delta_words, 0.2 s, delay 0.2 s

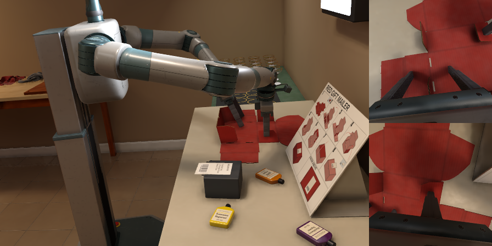R 281 602 1366, 3 98 17, -16 17 -97, 0. L 206 613 1583, 37 93 -6, -16 0 -99, 116. Base. Camera 632, -4 36 93, 99 11 0

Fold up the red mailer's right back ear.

R left 9 up 34 near 55 tipnear 4 tipleft 1 L down 10 tipaway 0 open 1 B500500500
